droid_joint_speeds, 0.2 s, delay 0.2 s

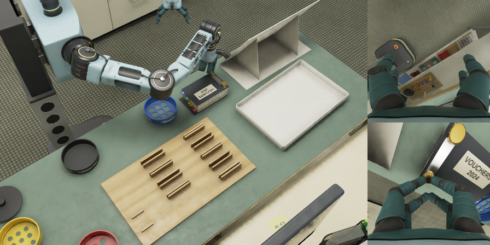R joints 71 44 -62 77 72 -100 169, 557 -289 85, 1 -1 -100, -77 -64 0, 7, tips 18 -12 129, 19 12 129, -19 5 127, -19 -5 127. L joints 80 8 -71 59 -108 100 18, 568 50 107, 0 1 -100, 88 -48 0, 112, tips 19 72 127, 19 -72 127, -19 -72 127, -19 73 127. Torso joints 632. Base. Camera -91 -1235 1297, 28 51 -81, 87 -49 0

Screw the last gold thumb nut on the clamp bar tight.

[0.06, 0.05, -0.02, 0.03, 0.07, -0.06, -0.91, 0.75, -0.001, -0.076, 0.024, 0.000, 0.105, 0.034, 0.000, 0.108, 0.031, 0.000, -0.107, 0.031, 0.00, 0.01, 0.00, 0.02, 0.00, 0.00, 0.01, 0.00, 0.000, 0.000, 0.000, 0.000, 0.000, 0.000, 0.000, 0.000, 0.000, 0.000, 0.000, 0.000, 0.000, 0.000, 0.000, 0.00]
